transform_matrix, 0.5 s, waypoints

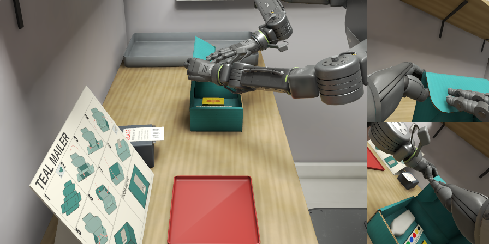R 498 43 165, 36 14 -92, 86 32 39, 26, tips 47 87 62, 22 120 82, 4 131 83, -15 123 80, -33 102 73. L 617 84 200, 29 -85 -43, -91 -12 -39, 2, tips 13 -32 103, 20 -48 105, 7 -45 104, -9 -36 47, -19 -35 43. Camera 570 1424 719, 5 -88 -46, -100 -5 -3
right matrix: -0.351 0.863 0.363 0.498 0.936 0.324 0.137 0.043 0.000 0.388 -0.922 0.165; gripper: 0.026; thumb: 0.047 0.087 0.062; index: 0.022 0.120 0.082; middle: 0.004 0.131 0.083; ring: -0.015 0.123 0.080; little: -0.033 0.102 0.073
left matrix: -0.280 -0.914 0.295 0.617 -0.510 -0.118 -0.852 0.084 0.813 -0.389 -0.433 0.200; gripper: 0.002; thumb: 0.013 -0.032 0.103; index: 0.020 -0.048 0.105; middle: 0.007 -0.045 0.104; ring: -0.009 -0.036 0.047; little: -0.019 -0.035 0.043

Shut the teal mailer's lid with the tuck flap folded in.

right matrix: -0.354 0.903 0.243 0.454 0.935 0.341 0.094 0.043 0.002 0.260 -0.966 0.153; gripper: 0.023; middle: 0.006 0.125 0.090; ring: -0.013 0.119 0.084; little: -0.033 0.103 0.072
left matrix: -0.359 -0.875 0.324 0.584 -0.519 -0.102 -0.849 0.084 0.776 -0.473 -0.417 0.193; gripper: 0.000; thumb: 0.005 -0.049 0.095; index: 0.018 -0.039 0.101; middle: 0.005 -0.034 0.098; little: -0.019 -0.036 0.043
